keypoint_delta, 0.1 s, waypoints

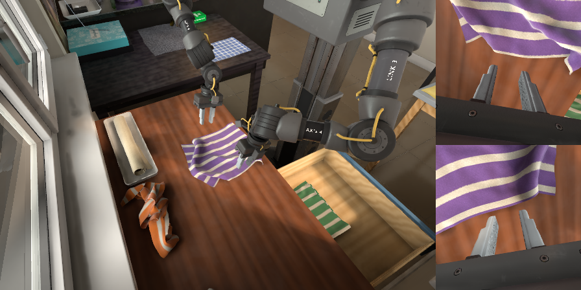R -56 718 756, -12 96 -27, -86 -24 -46, 33. L 88 717 527, -26 97 -5, 85 25 46, 33. Camera 1606, -1 76 65, 100 1 0

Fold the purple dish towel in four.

R486499492512500507511506506 L481499492518500506517508505
